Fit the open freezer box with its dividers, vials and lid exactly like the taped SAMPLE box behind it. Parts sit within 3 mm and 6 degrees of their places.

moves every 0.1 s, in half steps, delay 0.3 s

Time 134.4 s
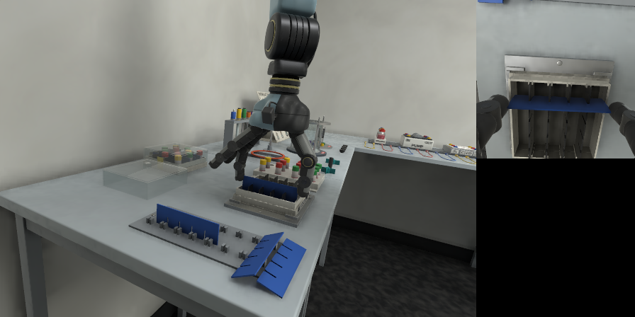C514 R520542383499600500410499545120t500432680i530626655m500575680r470626655e527359404

hold
hold
R500500500
hold
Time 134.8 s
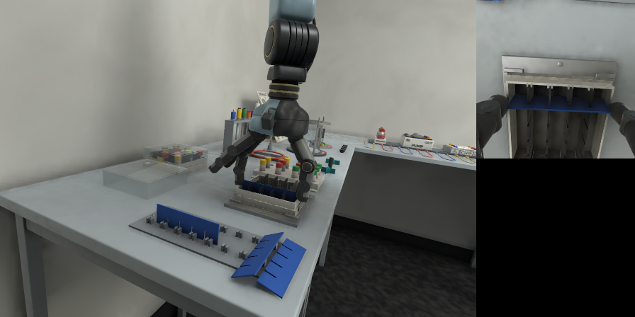C514 R520544383499600500410499545120t500432680i530626655m500575680r470626655e526362405

hold
hold
hold
hold
Rt500507501m500490502
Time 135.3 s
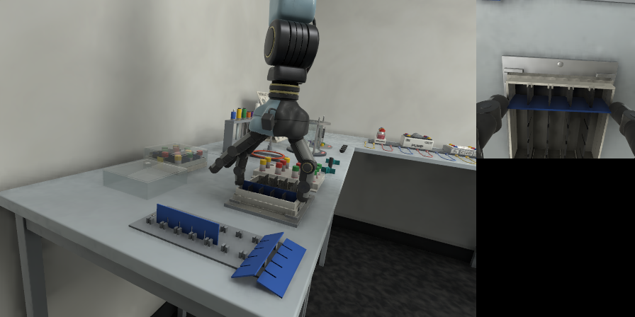C514 R520544383499600500411499545120t500432680i530626655m500575680r470626655e526362406

Rt500502500m500497500
Rt500499500m500501500
hold
Rt500499500
Rt500499500m500500501
Rt500497501m500502501
hold
Rt500498500m500501500
Rt500495498i500499501m500501499r500499501
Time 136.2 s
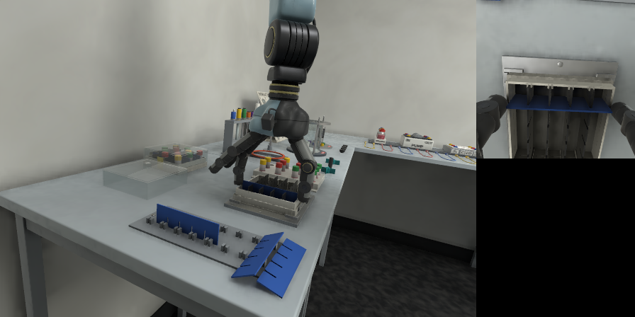C514 R520544383499600500411499545126t500429679i530626655m500578680r470626655e526362406

Rt500492497m500502498
R497488497t500491497
R492466494i500499501r500499501
R474460480t500496498m500500499e494456452
R450476456e480474432
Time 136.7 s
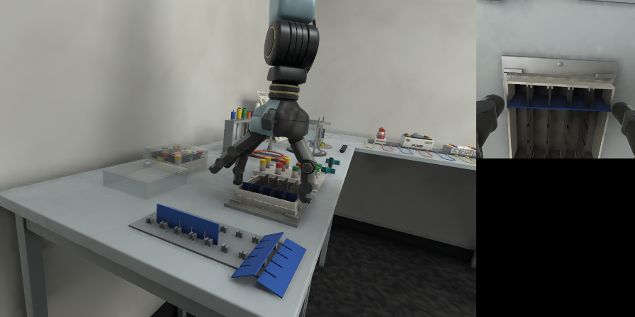C514 R520544383499600500411499545133t500423678i530626656m500580679r470626656e526361405

R431494438500500500500t500498499e468494419
R423500435e471504432
R426500435e485514474
R426500435500502500500e490522498
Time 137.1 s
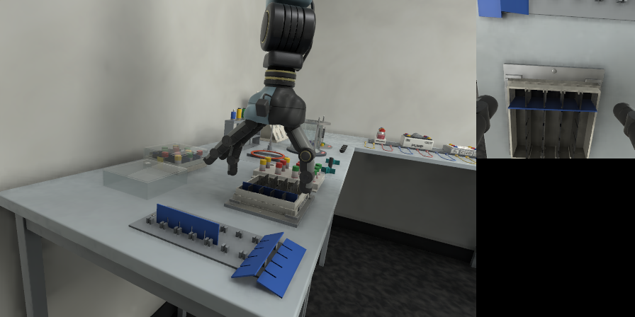C514 R515538379499600500411499545138t500419676i530625657m500580678r470625657e525356398

R418500431
R414498427
R422498430
R438502448500500503500
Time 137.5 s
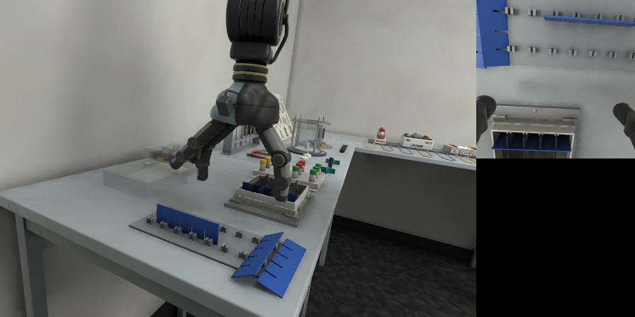C514 R500538366499600501411499545140t500417676i530625657m500580678r470625657e521358389

R454510463
R470512476
R488508489
hold
